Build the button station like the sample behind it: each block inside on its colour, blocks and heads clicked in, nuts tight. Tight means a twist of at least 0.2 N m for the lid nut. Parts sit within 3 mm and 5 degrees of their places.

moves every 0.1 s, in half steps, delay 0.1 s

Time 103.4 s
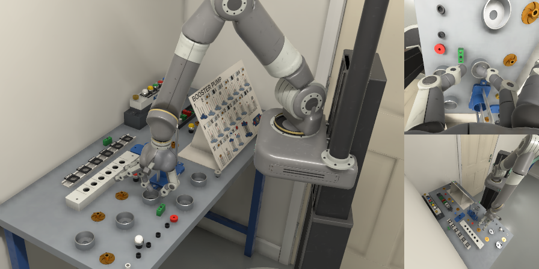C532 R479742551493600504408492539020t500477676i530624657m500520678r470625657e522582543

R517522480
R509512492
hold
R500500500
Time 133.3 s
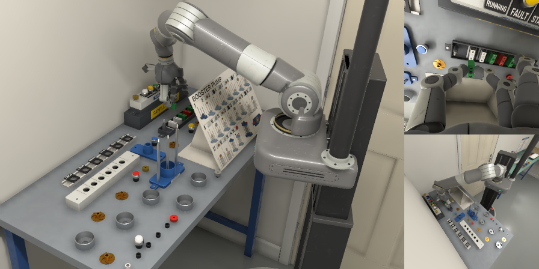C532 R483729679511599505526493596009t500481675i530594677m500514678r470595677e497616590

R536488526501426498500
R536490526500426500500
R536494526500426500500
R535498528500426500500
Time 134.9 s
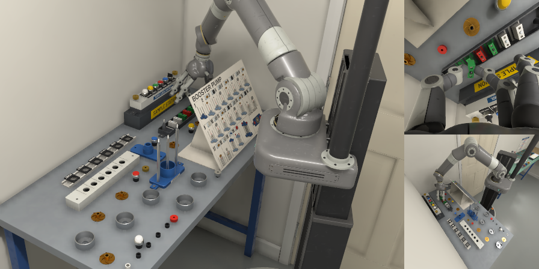C532 R507736709489599505411492455009t500482675i530594677m500514678r470595677e539604633

R507520546502432501500e526550544
R503526537502446501500
R505542525502464501500
R502546513500480500500
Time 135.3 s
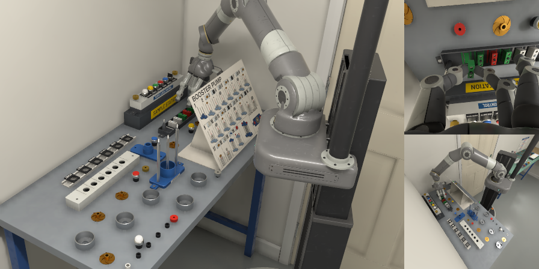C532 R509741719487599499443492418009t500482675i530594677m500514678r470595677e545615644

R500536506
R498522499
R501512498
hold
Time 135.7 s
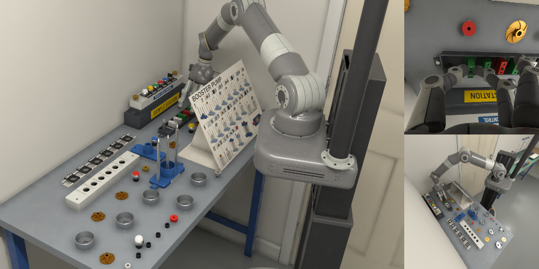C532 R509750720488599498451492413009t500482675i530594677m500514678r470595677e546622647

R500502500
hold
hold
hold
R500500500500498500500
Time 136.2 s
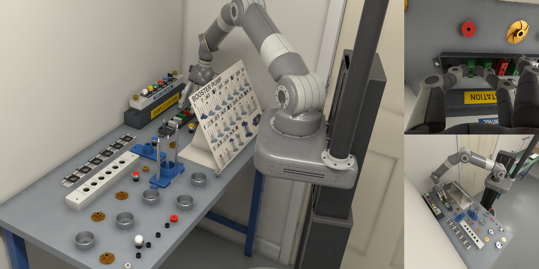C532 R509750720488599498451492413009t500482675i530594677m500514678r470595677e546623647

R501502498
R501506498
R500506500
R500508500
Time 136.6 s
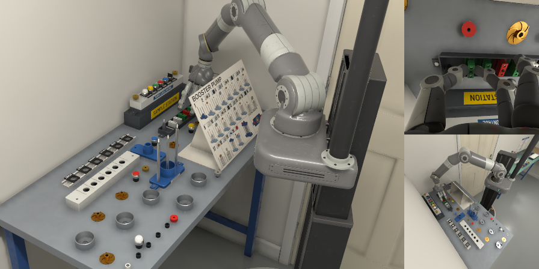C532 R509751720488599498451492413009t500482675i530594677m500514678r470595677e546623647

R500508500
hold
R500500500
hold
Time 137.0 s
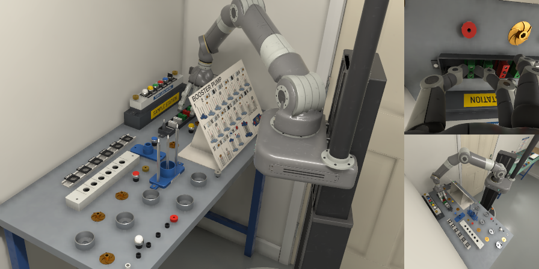C532 R509752720488599498451492413009t500482675i530594677m500514678r470595677e546624648

hold
Rt500504499m500495499
R500498500t500501500m500499500
Rt500498500m500501500
Rt500497500m500503500
R500498500t500496500m500504500
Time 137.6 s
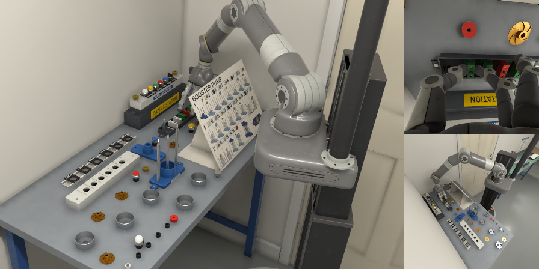C532 R509752720488599498451492413011t500481676i530594677m500515678r470595677e546624648

R500496500m500504500
R498490499501498498500t500497500
R498484499m500503500
R500478500500500500500m500501500
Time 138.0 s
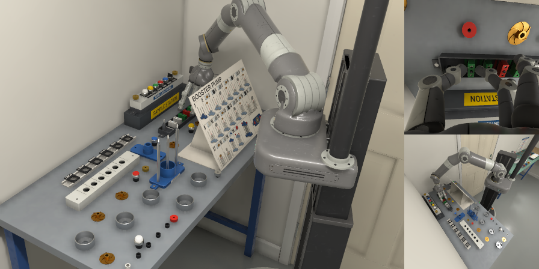C532 R509751720488599498452492413018t500477676i530594677m500518678r470595677e545623647

R502476501i500502499m500501500r500502499
R502484501t500501500i500516491m500501500r500515491
Ri500517491r500517491
Ri500516490m500501500r500519489
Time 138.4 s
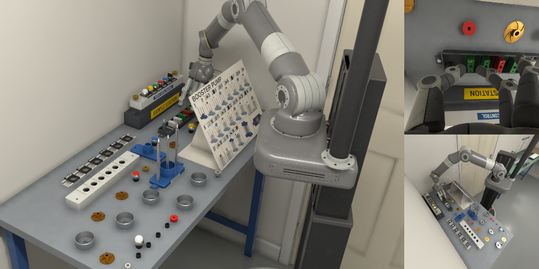C532 R509747720488599498452493413020t500476676i530598675m500520678r470599675e546620646

Ri500516489r500515489
Rt500504500i500514489m500496500r500512490
R498498499499500497500t500505500m500495500
R496498501495500494500m500495500
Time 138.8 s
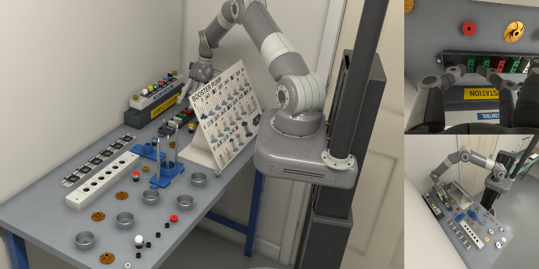C532 R509747720488599498452492413019t500478676i530621660m500520678r470618663e546620646

R496500501496500492500t500505500i500503497m500495500
R495500503496500492500t500505500m500495500
R496500501496500492500m500495500
R497502501496500492500t500505500m500495500
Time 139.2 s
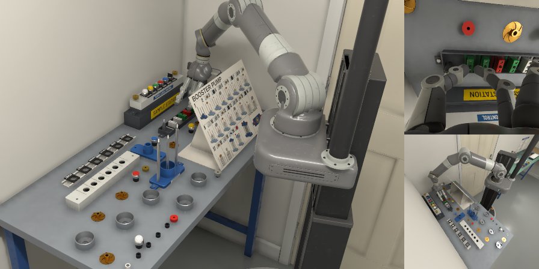C532 R509747721493600495451492413007t500483676i530621660m500514678r470624658e543623647

R497504501t500505500m500495500
R500504500498500499500m500496500
R501510498t500501500m500498499
R500516500t500509496i500502498m500484493r500499501
